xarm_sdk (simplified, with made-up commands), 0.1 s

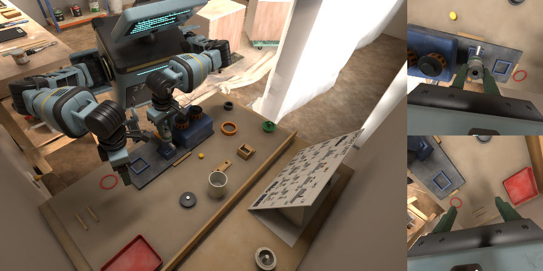R 577 -317 234, 0 0 -100, 99 -17 0, 88. L 456 -112 183, 1 0 -100, 19 -98 0, 35. Base. Camera 1027 -373 835, -53 42 -74, 57 82 5
right.set_servo_cartesian([577.1, -317.0, 234.1, 179.8, 0.1, 80.5])
right.set_gripper_position(680)
left.set_servo_cartesian([456.5, -111.7, 182.8, -179.9, -0.7, 11.2])
left.set_gripper_position(267)
base.move(0.0, 0.0, 0.0)

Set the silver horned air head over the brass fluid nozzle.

right.set_servo_cartesian([577.0, -317.1, 234.2, 179.8, 0.1, 80.3])
left.set_servo_cartesian([456.4, -111.7, 179.9, -179.9, -0.7, 11.2])
left.set_gripper_position(245)
